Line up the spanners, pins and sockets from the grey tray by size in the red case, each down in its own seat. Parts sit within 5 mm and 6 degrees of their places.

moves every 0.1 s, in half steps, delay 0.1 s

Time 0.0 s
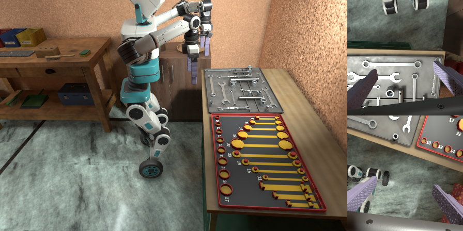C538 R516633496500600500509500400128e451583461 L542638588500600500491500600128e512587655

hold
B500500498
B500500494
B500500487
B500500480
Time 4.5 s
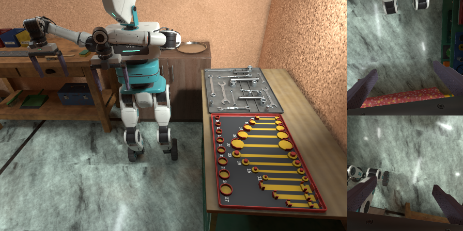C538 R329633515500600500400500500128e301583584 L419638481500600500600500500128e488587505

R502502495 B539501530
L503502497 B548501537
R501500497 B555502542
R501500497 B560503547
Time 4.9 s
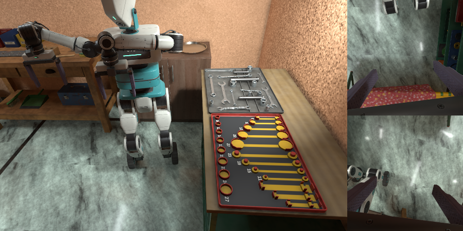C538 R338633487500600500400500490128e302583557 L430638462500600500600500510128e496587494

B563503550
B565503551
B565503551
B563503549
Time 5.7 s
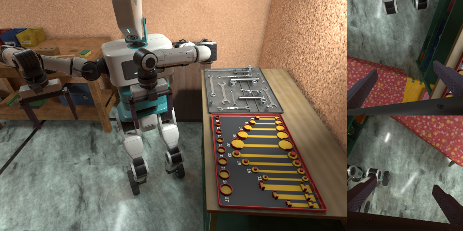C538 R379633412500600500407500462128e325582467 L475638414500600500593500538128e528587463

B526501521
B515501512
R497500503 L496498502
hold
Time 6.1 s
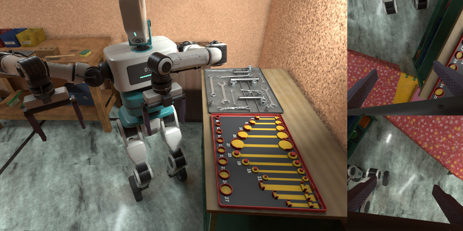C538 R389633399500600500410500457128e334582448 L485638406500600500590500543128e537587458

hold
hold
hold
hold
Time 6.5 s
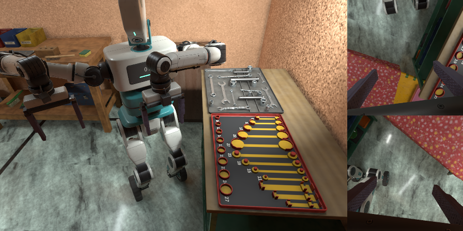C538 R389633400500600500410500457128e334583449 L484638407500600500590500543128e537587458

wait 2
L504500498500498500500
L514500496500496500500
L526498495499490503500
L537498494500486504500
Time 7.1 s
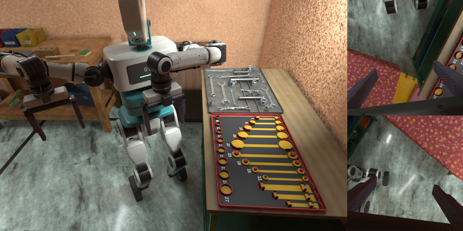C538 R389633400500600500410500457128e334583448 L485638406500600500590500544128e537587458

L549498491500482504500
L561498490500478504500
L573500492498474505500
L583502496498470505500e555518526
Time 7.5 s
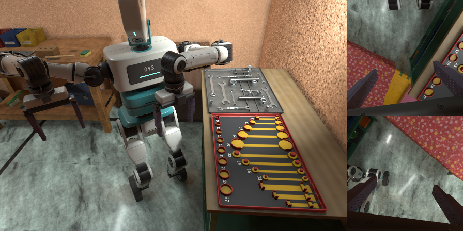C538 R389633400500600500410500457128e334583448 L496638405497600499583503556128e545588461

L595502497499466507500
L606506501499462507500
L615508508501458506500
L624512517501456506500
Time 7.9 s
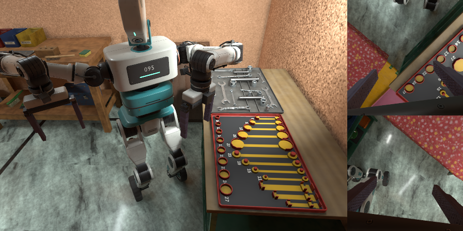C538 R389633400500600500410500457128e334583448 L516638404492600496566508575128e558592469

L630516526501452506500e567530562
L634520536502450505500
L638522548502448505500
L638524559502446505500
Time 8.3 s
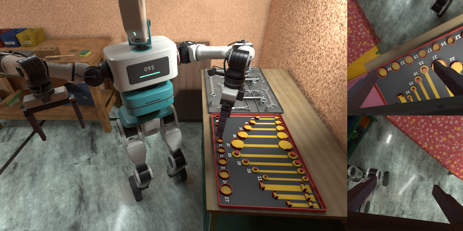C538 R389633400500600500410500457128e334583448 L545642410488599493534510593128e573598483

L637526572502444505500
L634530585504444505500
L628532596506444504500
L621532606507442501500
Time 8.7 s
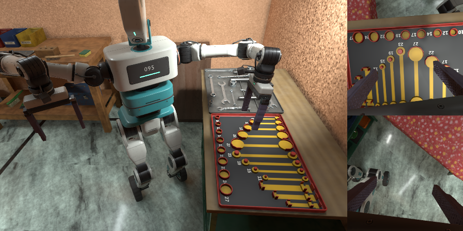C538 R389633400500600500410500457128e334583448 L574648426487599490492509599128e584604505

L615530615507442501500
L605530624507444501500
L594528629507446501500
L581526633506446499500
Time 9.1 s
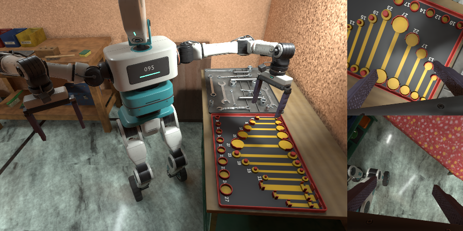C538 R389633400500600500410500457128e334583448 L600654452490599489450504587128e587609528

L571524635508448499500
L560520635508450499500
L550516631508452499500
L539512627508456499500
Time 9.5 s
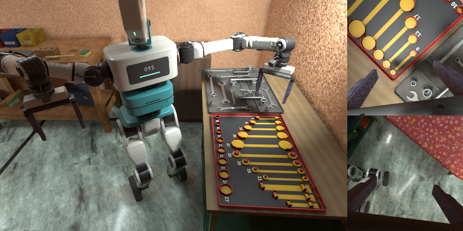C538 R389633400500600500410500457128e334583448 L615660481494599491420501561128e583612551

L530510620508460499500
L521508611508462499500
L514504601508466499500
L509502590507470497500
